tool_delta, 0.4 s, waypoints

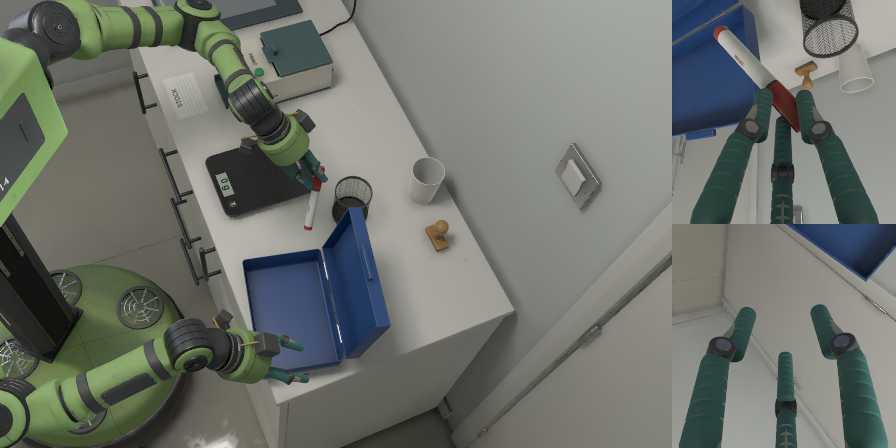R 22 1242 391, 69 72 11, 20 -33 92, 52. L 54 1243 771, 52 84 -12, -14 22 97, 24. Camera 1480, 7 88 47, 100 -8 0

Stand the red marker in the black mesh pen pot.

R500500500 L425527510474487552490
